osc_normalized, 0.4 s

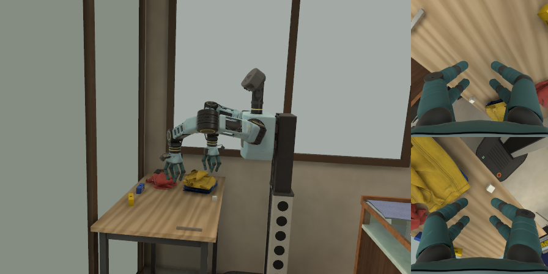R 290 -33 980, 0 0 -100, -68 73 0, 38, tips 19 -27 131, 19 27 131, -19 27 131, -19 -27 131. L 462 185 977, 0 0 -100, 78 -63 0, 38, tips 19 27 131, 19 -27 131, -19 -27 131, -19 27 131. Base. Camera 163 1735 1450, 9 -98 -16, -99 -10 4

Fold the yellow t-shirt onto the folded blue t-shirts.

[0.027, -0.049, -0.049, -0.001, 0.001, -0.325, 0.32, 0.000, 0.000, 0.000, 0.000, 0.000, 0.000, 0.000, 0.000, 0.000, 0.000, 0.000, 0.000, -0.021, -0.394, -0.069, 0.003, -0.004, -0.410, 0.32, 0.000, 0.000, 0.000, 0.000, 0.000, 0.000, 0.000, 0.000, 0.000, 0.000, 0.000, 0.000, 0.000, 0.000, 0.000]
